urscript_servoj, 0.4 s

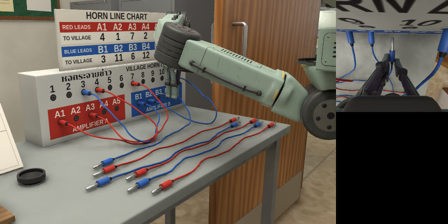R joints -28 111 85 82 -108 -96 -57, 774 -155 92, 5 0 -100, 1 -100 0, 12. Torso joints 547. Base. Camera 31 766 324, 62 -74 -25, -77 -64 -1
servoj([-0.4818, 1.9378, 1.4828, 1.4290, -1.8848, -1.6749, -0.9887])
rq_move(229)
set_torso([0.547])
set_base([0.000, 0.000, 0.0000])

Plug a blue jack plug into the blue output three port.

servoj([-0.4866, 1.9099, 1.4951, 1.4498, -1.8600, -1.6522, -0.9952])
rq_move(255)
